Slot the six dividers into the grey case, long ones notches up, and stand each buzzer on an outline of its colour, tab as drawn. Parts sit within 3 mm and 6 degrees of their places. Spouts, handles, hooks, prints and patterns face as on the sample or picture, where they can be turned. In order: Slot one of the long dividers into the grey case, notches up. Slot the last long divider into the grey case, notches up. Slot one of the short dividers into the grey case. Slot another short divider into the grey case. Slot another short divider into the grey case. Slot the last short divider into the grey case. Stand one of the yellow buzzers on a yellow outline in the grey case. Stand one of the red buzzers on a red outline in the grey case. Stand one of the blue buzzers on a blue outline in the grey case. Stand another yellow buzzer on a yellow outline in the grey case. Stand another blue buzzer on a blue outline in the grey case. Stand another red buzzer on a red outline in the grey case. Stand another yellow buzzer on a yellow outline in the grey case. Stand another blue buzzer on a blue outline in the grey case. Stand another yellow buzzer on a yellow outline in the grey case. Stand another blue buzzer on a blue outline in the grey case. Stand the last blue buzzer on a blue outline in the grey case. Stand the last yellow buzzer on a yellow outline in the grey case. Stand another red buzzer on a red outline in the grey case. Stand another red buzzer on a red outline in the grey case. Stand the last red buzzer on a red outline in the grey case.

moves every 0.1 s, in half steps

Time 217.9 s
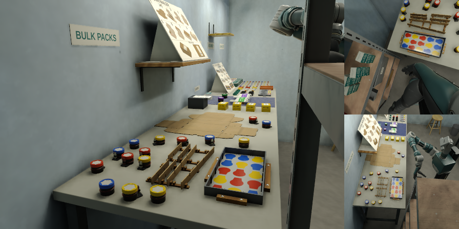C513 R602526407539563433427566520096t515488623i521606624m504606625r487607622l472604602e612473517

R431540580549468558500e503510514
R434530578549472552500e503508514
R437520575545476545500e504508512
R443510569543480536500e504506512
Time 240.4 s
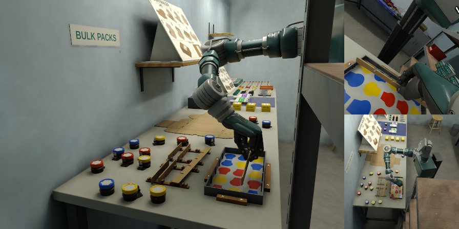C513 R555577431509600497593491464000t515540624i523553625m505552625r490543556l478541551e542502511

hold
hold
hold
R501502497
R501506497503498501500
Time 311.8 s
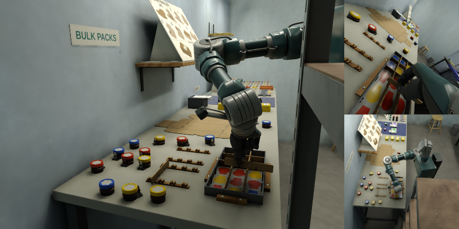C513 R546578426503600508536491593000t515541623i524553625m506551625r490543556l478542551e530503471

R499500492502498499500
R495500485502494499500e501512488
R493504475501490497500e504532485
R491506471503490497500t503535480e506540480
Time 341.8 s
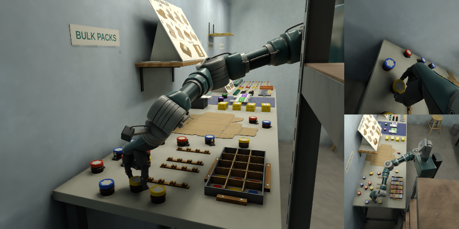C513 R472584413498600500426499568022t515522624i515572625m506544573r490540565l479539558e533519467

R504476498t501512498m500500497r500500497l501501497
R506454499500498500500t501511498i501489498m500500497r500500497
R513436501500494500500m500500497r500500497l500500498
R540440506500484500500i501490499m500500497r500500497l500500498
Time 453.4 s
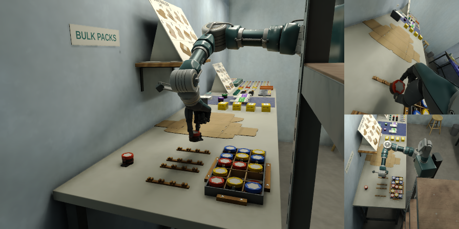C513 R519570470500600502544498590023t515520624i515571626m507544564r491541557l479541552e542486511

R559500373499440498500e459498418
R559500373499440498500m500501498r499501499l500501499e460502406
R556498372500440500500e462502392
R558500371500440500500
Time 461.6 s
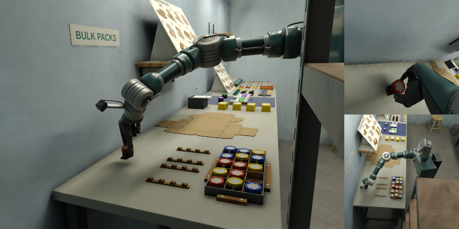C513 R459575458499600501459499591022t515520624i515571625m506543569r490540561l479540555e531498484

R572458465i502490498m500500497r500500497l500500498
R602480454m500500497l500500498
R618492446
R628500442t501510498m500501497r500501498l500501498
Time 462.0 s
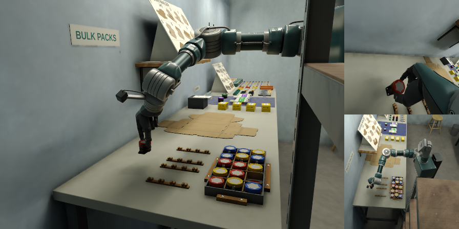C513 R478570449498600501459499591022t515520625i516571626m506543565r491540559l479540553e533492490

R629500442
R631502441
R631502441m500501499r499501499l500501499
R630502439
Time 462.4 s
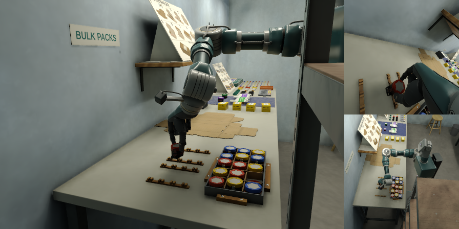C513 R505570438498600501459498591023t515520624i516571626m506544563r490541557l479541551e532492488

R630500439
R630500439r500502499
R631502441
R631502441501502497500e491494407
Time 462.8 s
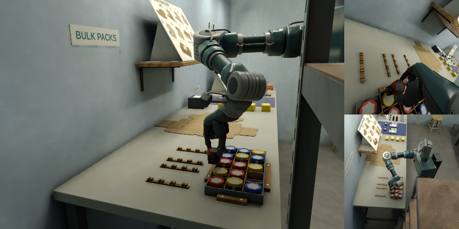C513 R531570426498600501459498591023t515520624i516571626m506545563r490542556l478542551e530497478

R627504445e498532413
R604508453e505570434
R578516465e507568453
R544514480
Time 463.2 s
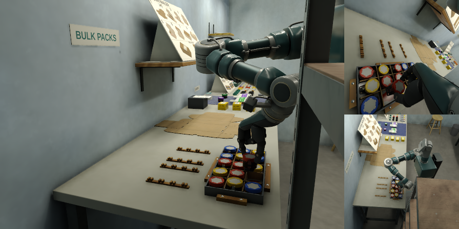C513 R553571417499600502460498592023t515520624i516571626m506545563r490543556l478542551e531505463

R518512492
R505508498
hold
hold
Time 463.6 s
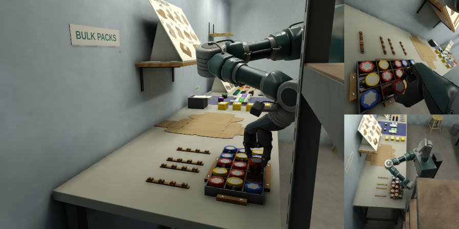C513 R555573416499600502460498592023t515520624i516571626m506545563r490543556l478542551e531507461

hold
hold
hold
R500500500
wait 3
R502510499501502502500
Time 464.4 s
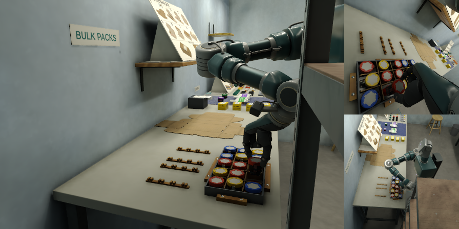C513 R555573416499600502460498592023t515520624i516571626m506545563r490543556l478542551e531507461

R502522499e502520504
R502530499e503530507
R501530502e505530506
R501526502e505526506
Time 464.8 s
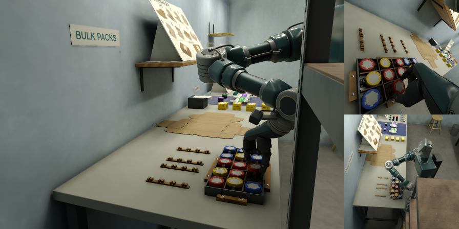C513 R555579417499600502461498592023t515520624i516571626m506545563r490543556l478542551e532512461

R502522499498502501500e506524504
R502518499
R502512499500500500500
hold
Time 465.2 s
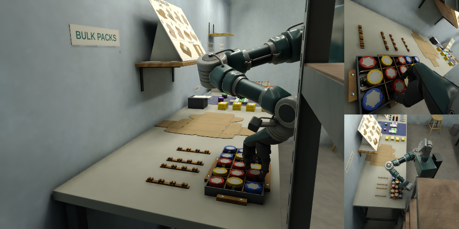C513 R555582417499600502462498592023t515520624i516571626m506545563r490543556l478542551e532515462

Rt502510498i500491498
R504500498
hold
Rt501507499i501493499
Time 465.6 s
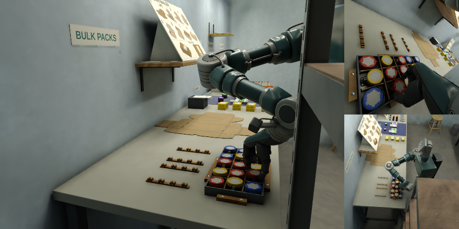C513 R555583417499600502461498592023t516520624i514571625m506545563r490543556l478542551e533515462

Rt500502500i501498500
R502500499500498500500t499499500i501500500
Rt499499500i500501500
R502500499500500500500t500498500i500502500
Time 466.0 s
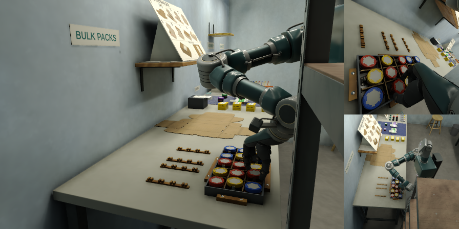C513 R555583417499600502461498592025t516519624i515572626m506545563r490543556l478542551e532515462

Rt500498500i500503500
Rt500495500i500506500m500499502r500499501l500499501
R502494499t499495500i500507500m500499505r500499502
R502484499t499495500m500498507r500498506l500499504
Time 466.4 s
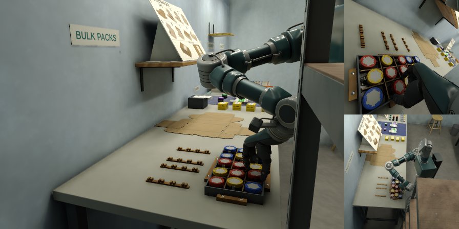C513 R555582417499600502461498592031t515515624i515577626m506544565r490542557l478541551e532515462

R500462500t500499500i500502500m500499507r500499504l500499504e492466501
R502442499t500502500i500499500m500500506r500499503l501499506e487446501
R502422499497502499500r500500502e489430500
R502412499m500501503l501499504e491424504
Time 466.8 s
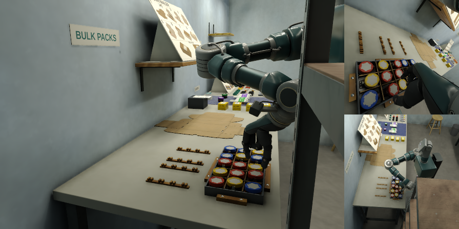C513 R555571417499600501461499592032t515515624i515579626m506543573r490541561l479540557e531505462

R502416499r500500502l500500502e495426502
R502430499m500500501r500500502
R502454499r500500502l500500501
R502476499r500500502e499468503
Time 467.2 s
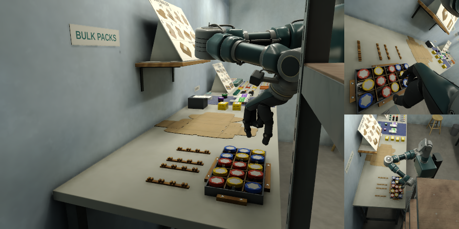C513 R555556417499600500462500592031t515515624i515579626m506544574r490541564l478539559e530493462

R502490499r500500502
hold
hold
hold
R504506498500496500500
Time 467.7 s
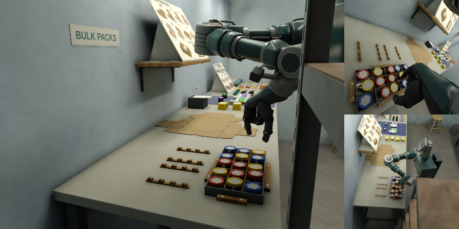C513 R555555417499600501462499592031t515515624i515579626m506544574r490541566l479539560e530491462

R504518498501492502500
R504544498501486502500
R504566498503484501500e502560495
R504578498e504582500
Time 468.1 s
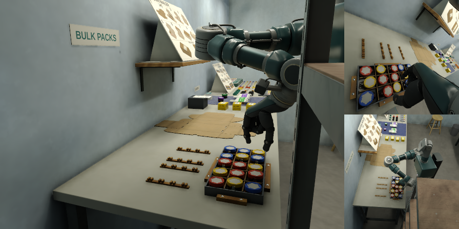C513 R555562417499600501455499589031t515515624i515579626m506544574r490541566l479539560e530497460

R504576500500496500500e507578506
R503554501e508552503
R502528499e505528502
R502510499
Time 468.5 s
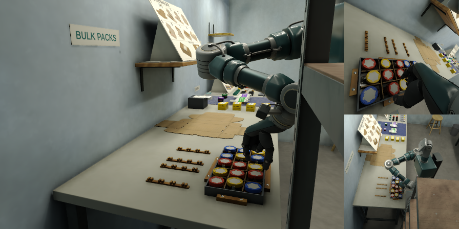C513 R556575417499600501452498588031t515515624i515579626m506544574r490541566l479539560e531508461

hold
hold
hold
R502508499
R499516498
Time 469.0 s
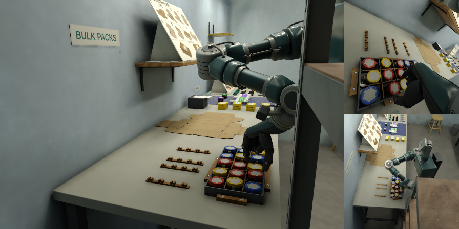C513 R556576417499600501452498588031t515515624i515579626m506544574r490541566l479539560e531509461

R499520498503502501500e504522500
R499520498e505526502
R502520499e503520503
R502518499e503514503
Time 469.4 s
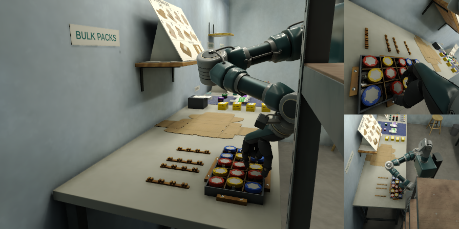C513 R555580417498600502453497588031t515515624i515579626m506544574r490541566l479539560e532513461

R502512499e503512503
R502508499t500503500i500496500
R502504499t500505500i500494500
R502502499500498500500
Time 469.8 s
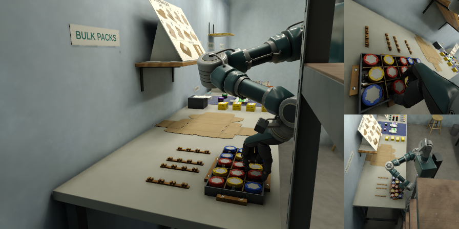C513 R555583417498600502453497588028t515517624i515576626m506544574r490541566l479539560e533515461

R502500499t500504500i500494500
Rt500504500i500494500
Rt500504500i500496500
Ri500496499
Rt500507499i501492498m500500498r500500498l500500498
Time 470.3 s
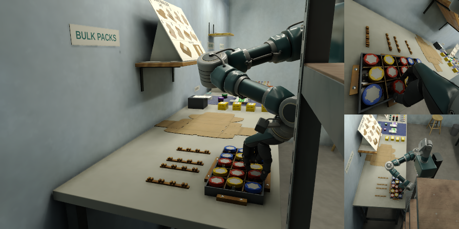C513 R555582417499600502452497588024t515519625i515572626m506544574r490541566l479539560e533515461

R502498499t500512498i501487497m500500497r500500497l501500497
R502496499i501488497m500500497
R502496499t501513497i502487497m500500497r500500497l501501497
R502496499m500500497r500500497
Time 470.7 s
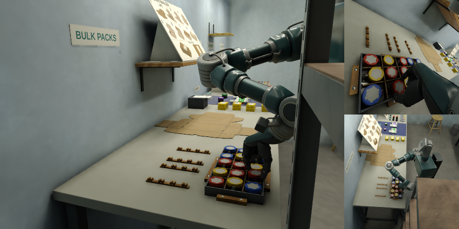C513 R555582417499600502452497588022t515520625i515570625m506544571r490540563l479539557e533515461

R502496499m500500497l500500498
Rm500500497r500500497l500500498
hold
Rt501512498m500500497r500501497l500501498
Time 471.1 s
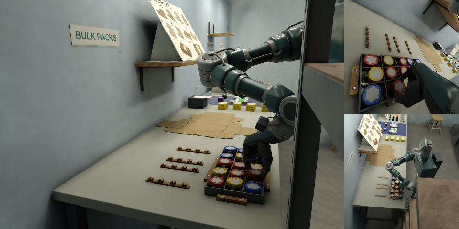C513 R555582417498600502452497588022t515520624i516570625m506544567r491540559l479540554e533514461

hold
R501502497i501488497m500500497l500501498
R501502497500502500500m500501498r499501498
R499502498
R499502498
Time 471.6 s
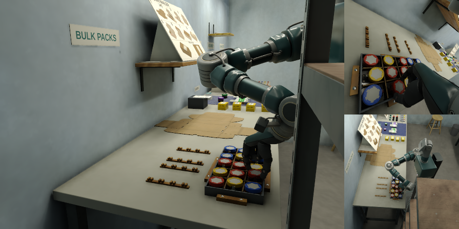C513 R555582416499600502453497588023t515520624i515570625m506545564r490542556l478541552e533515461

R499502498
R501502497
R502502499
hold
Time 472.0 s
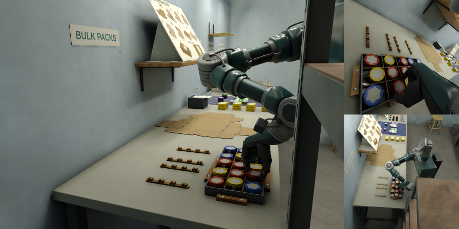C513 R555582416499600502453497588023t515520624i515570625m506545564r490542556l478541551e533515461

hold
hold
Rt501506499i500494499
Rt500501500i500499500
Rt500499500i500501500
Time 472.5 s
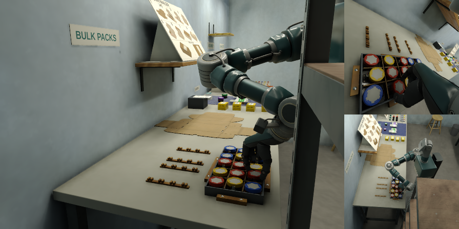C513 R555583416499600502453497588024t515519624i515571625m506545564r490542556l478541551e533515461

Rt500498500i501502500
Rt500498500i500502500
Rt500497500i500502500
R502494499t500497500i500505500m500499504r500499504l500499502
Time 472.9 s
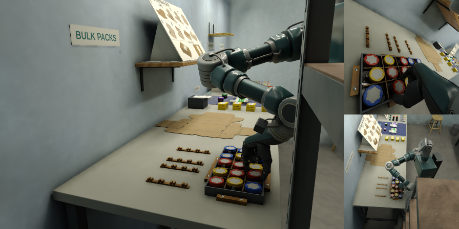C513 R555582416499600502453497588028t515516624i515574625m506545564r490542556l478541551e533515461

R502484499t500498500i500505500m500500506l500498505
R502462499498500501500m500500506r500499507e492468501
R502442499m500500506e488444499
R504422498497500499500m500499505r500500504l501500502e487428501
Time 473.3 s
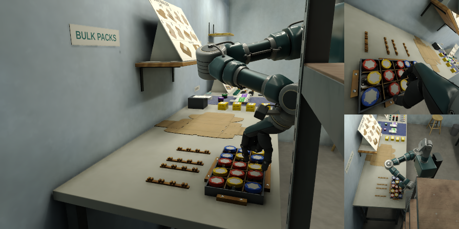C513 R555573416498600501453498588031t515515624i515578625m506544571r490540563l478539556e531509461

R504412498l501500502e489424505
R503416501499500498500t500501500r500500502e493426508
R502430499m500500501l500500502
R504454498e500454500
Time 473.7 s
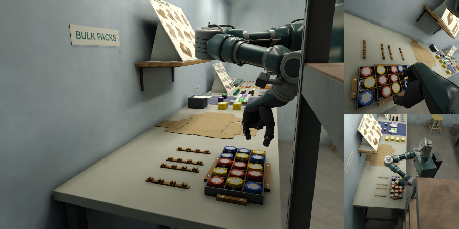C513 R555558417499600500453499588031t515515624i515578625m506543574r490541565l479539558e530494462

R502476499r500500501
R501490497
hold
hold
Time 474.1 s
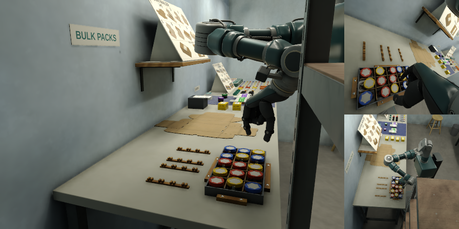C513 R555555416499600500453499588030t515515624i515578625m506543574r490541566l478539559e530490462

hold
hold
hold
hold
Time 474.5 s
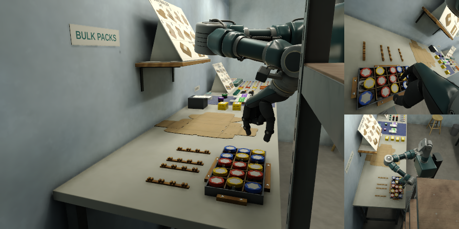C513 R555555416499600500453499588030t515515624i515578625m506543574r490541566l478539559e530490462

hold
hold
hold
hold
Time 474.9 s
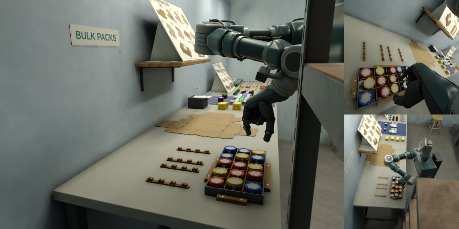C513 R555555416499600500453499588030t515515624i515578625m506543574r490541566l478539559e530490462

done
